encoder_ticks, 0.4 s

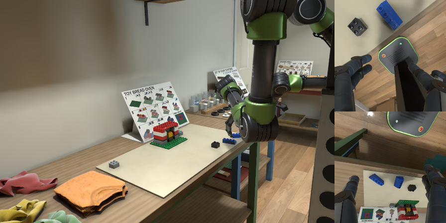R joints -30 -51 142 -41 -83 -71, 235 -221 908, 29 14 -95, -33 94 3, 126, tips 0 -75 146, 12 75 147, -12 74 147. L joints -46 -3 112 40 -103 106, 280 -84 897, 0 2 -100, -67 -74 -2, 75, tips 0 46 146, 12 -45 147, -12 -45 147. Torso joints 676. Base. Camera -192 996 1317, 62 -74 -26, -77 -63 -4
1712,1470,3666,1581,1099,1241,126,0,-75,146,12,75,147,-12,74,147,1525,2017,3328,2507,873,3252,75,0,46,146,12,-45,147,-12,-45,147,676,0,0,2048

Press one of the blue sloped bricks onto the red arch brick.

1770,1495,3653,1602,1091,900,126,0,-75,146,12,74,147,-12,75,146,1472,2229,3037,2492,971,3238,75,0,47,146,12,-46,147,-12,-46,147,676,0,0,2048
